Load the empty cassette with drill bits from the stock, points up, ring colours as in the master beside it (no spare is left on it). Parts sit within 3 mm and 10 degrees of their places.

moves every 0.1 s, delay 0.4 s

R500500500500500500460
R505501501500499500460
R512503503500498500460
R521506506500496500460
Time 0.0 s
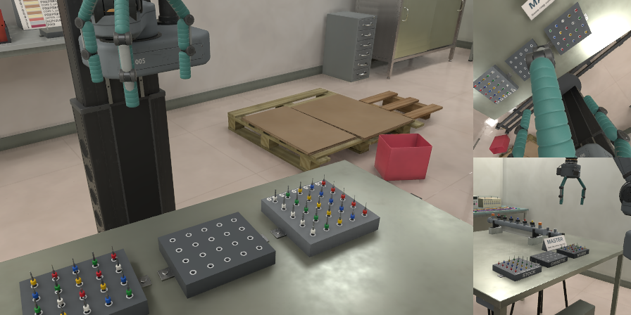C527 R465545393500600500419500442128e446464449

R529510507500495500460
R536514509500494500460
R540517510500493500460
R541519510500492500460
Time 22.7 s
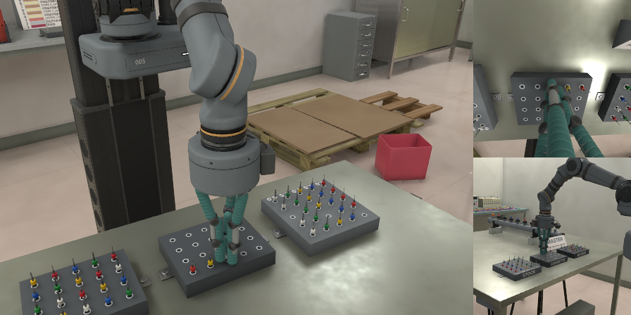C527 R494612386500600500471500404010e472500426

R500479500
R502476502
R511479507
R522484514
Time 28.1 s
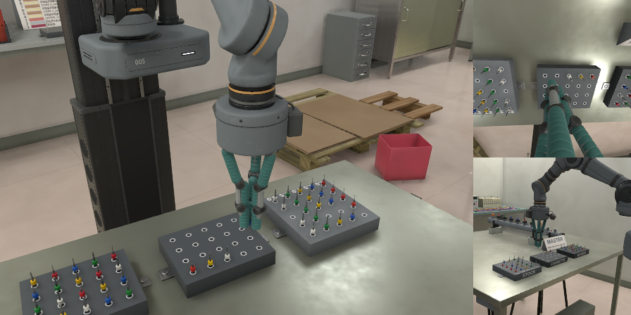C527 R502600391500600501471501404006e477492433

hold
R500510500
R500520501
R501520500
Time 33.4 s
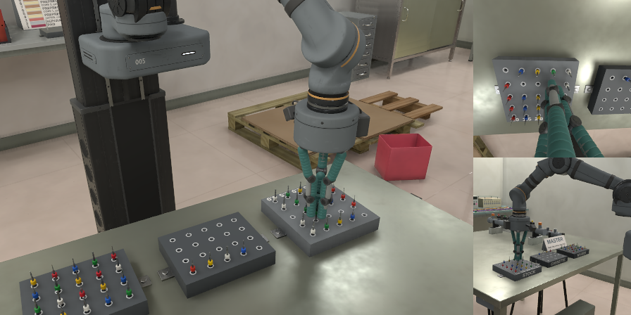C527 R534608412500600500471500404006e498500444

R469494478
R465498476
R466500476
R469504478
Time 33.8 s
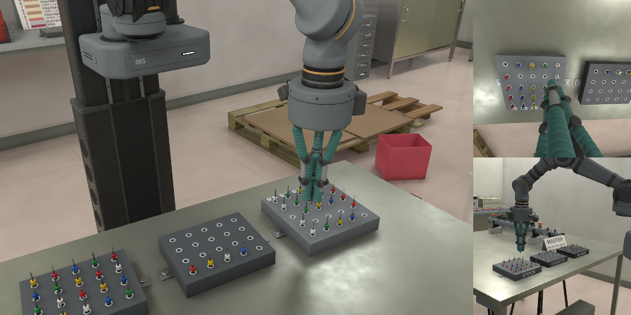C527 R529598409500600500471500404006e494493444

R473508480
R480513485
R487515491
R494511496
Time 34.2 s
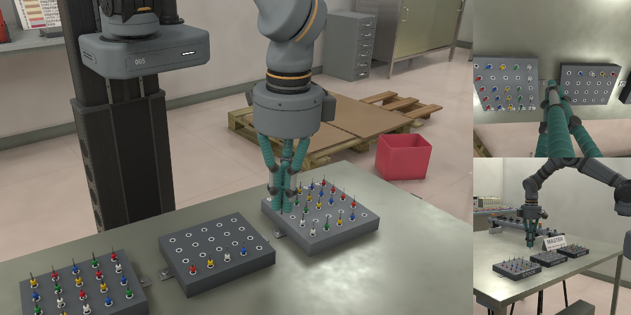C527 R515597399500600500471500404006e485491438

hold
hold
hold
R500510500
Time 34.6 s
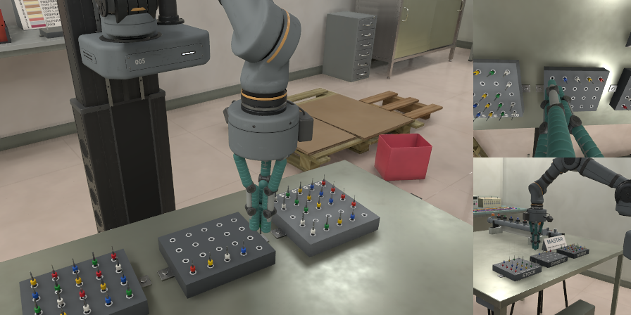C527 R507603393500600501471500404006e480495433

R500519500
R500520500
R500514499
R500509500
R500504500
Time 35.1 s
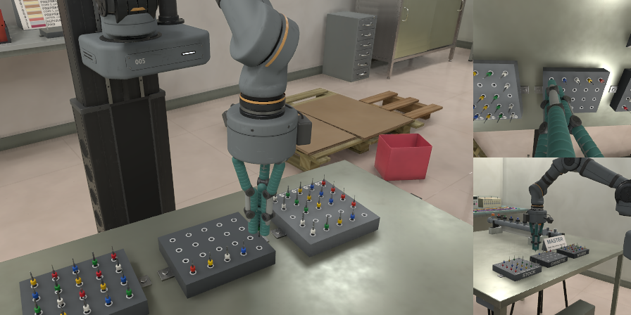C527 R507604393500600500471500404006e480496432

R500502500
hold
hold
hold
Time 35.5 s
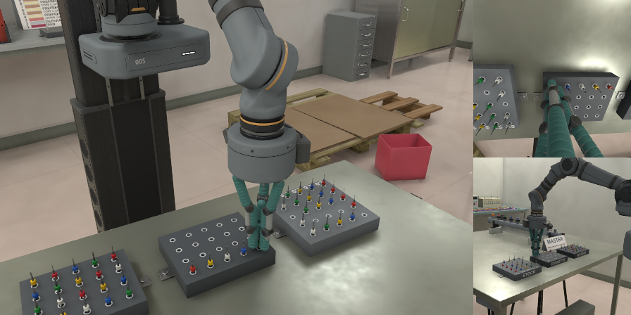C527 R507611393500600500471500404006e481500431

R500500500500500500510
R500500500500500500509
hold
hold
hold
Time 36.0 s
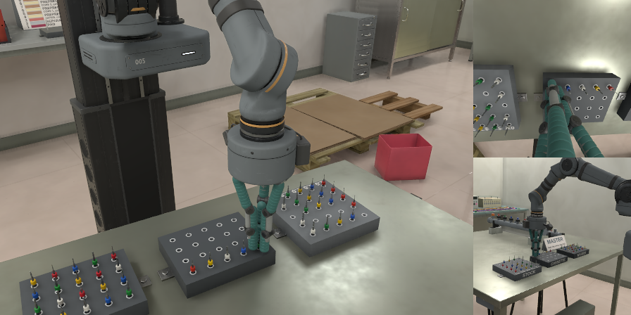C527 R507612393500600500471500404006e481501431

hold
R500496500
R500490500
R500483500
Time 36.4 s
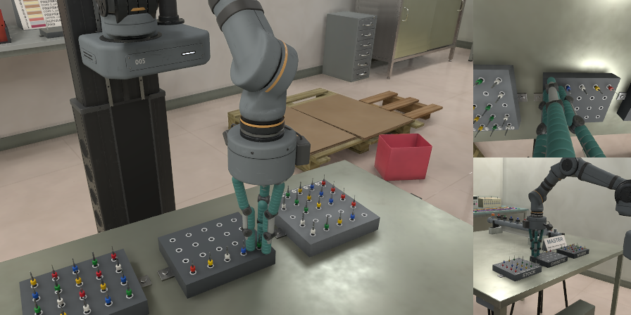C527 R507612393500600500471500404015e481501431

R499477500
R503477505
R511482512
R520488521
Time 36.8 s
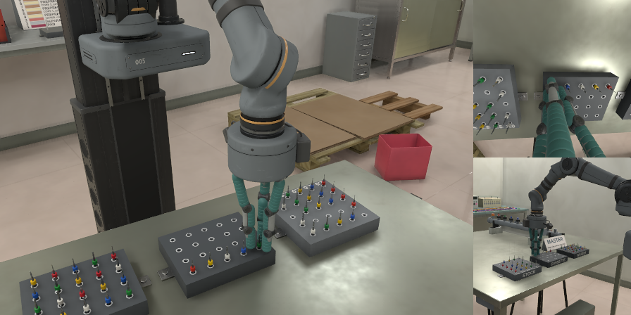C527 R507610393500600500471500404015e481499431

R527492528
R530496533
R530498534
R529500532
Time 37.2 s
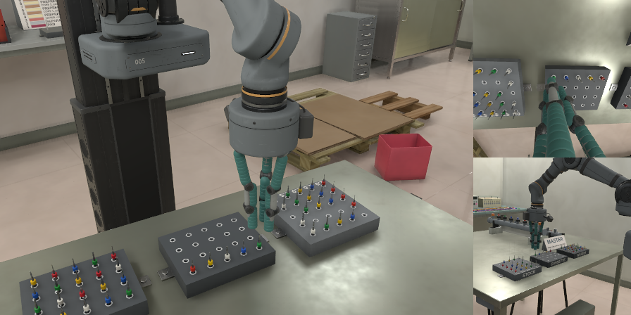C527 R509601395500600500471500404015e480493435

R525503527
R519507521
R512511513
R506515507
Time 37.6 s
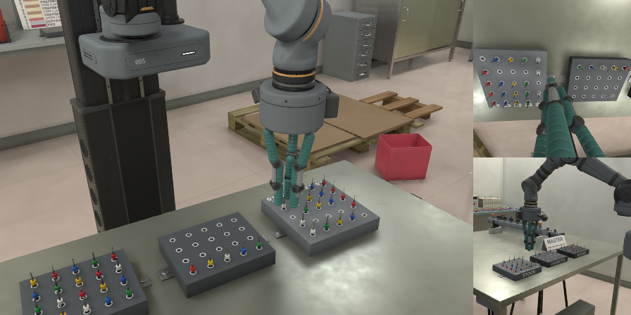C527 R521598409500600500471500404015e488489443

R502520503
R501521500
R501518499
R500513500
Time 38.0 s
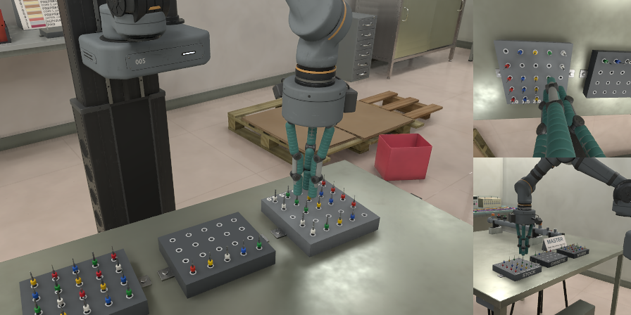C527 R529600418499600500471500404015e495490448

R500507500
R499503500
hold
hold
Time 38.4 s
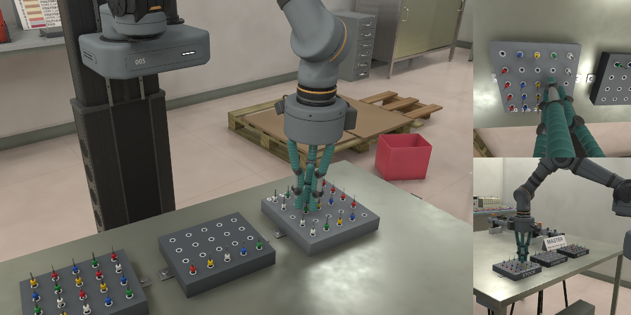C527 R530609419499600500471500404015e498495446

hold
R500500500500500500485
hold
hold
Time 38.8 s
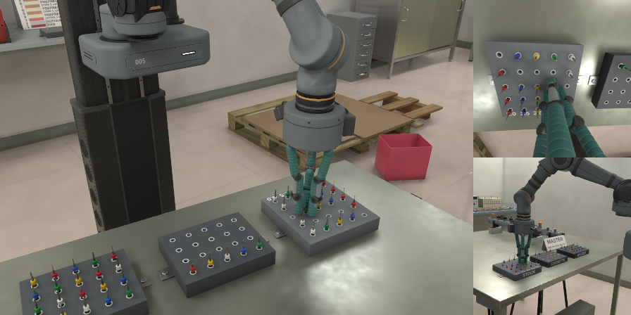C527 R530612419500600500471500404015e498496446

hold
hold
hold
hold
hold
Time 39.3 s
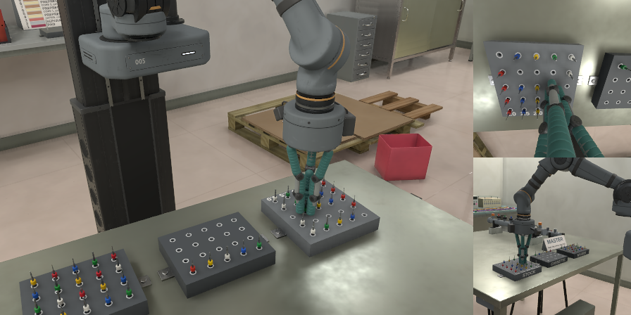C527 R530612419500600500471500404007e498496446

R500497500
R500491500
R500483500
R500475500
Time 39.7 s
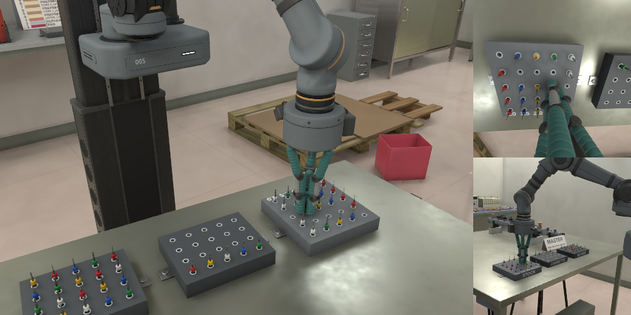C527 R530612419500600500471500404006e498496446

R495474497
R486478492
R475484485
R465490478
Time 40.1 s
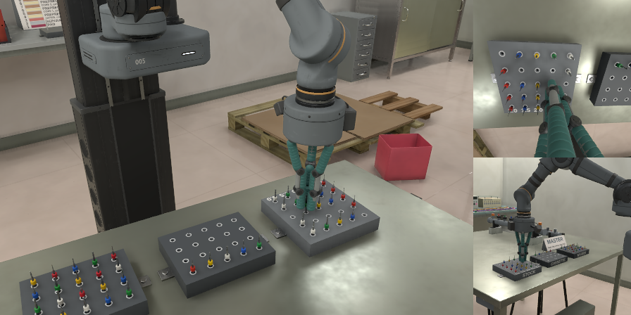C527 R530608419500600500471500404006e497494447

R458496474
R456499473
R456500472
R456500473
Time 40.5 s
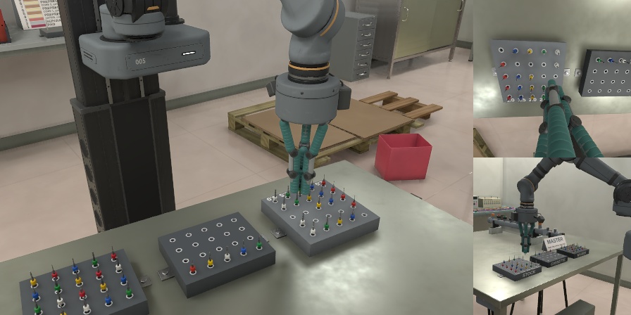C527 R526599416500600500471500404006e491487447

R455500473
R456500473
R458502474
R463506476
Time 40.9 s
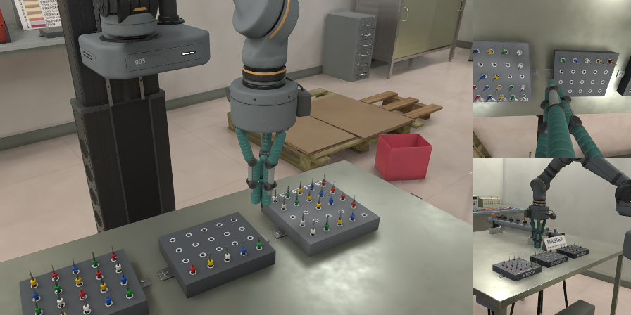C527 R506597404500600500471500404006e478485439

R470511481
R479516487
R488514492499500500500
hold
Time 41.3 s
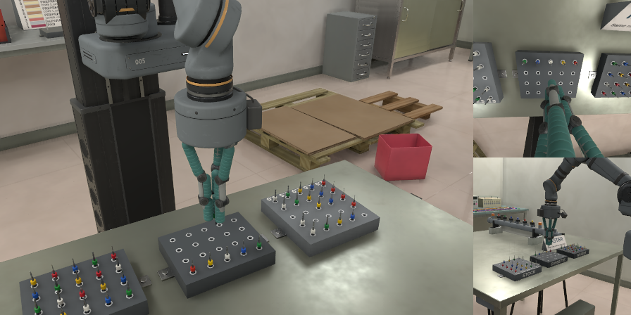C527 R487597392500600501471501404006e466486432

R500501500
hold
hold
hold
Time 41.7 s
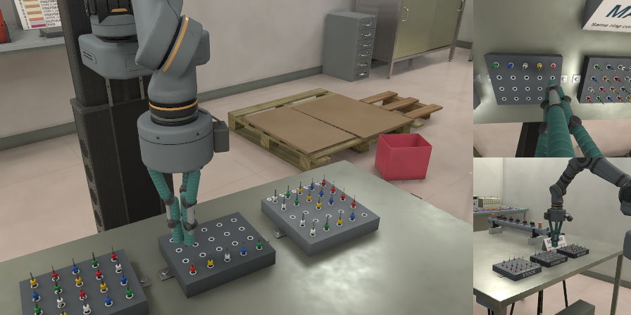C527 R477602386500600501471501404006e460490427

R500510500
R499519500
R500520500
R500514499
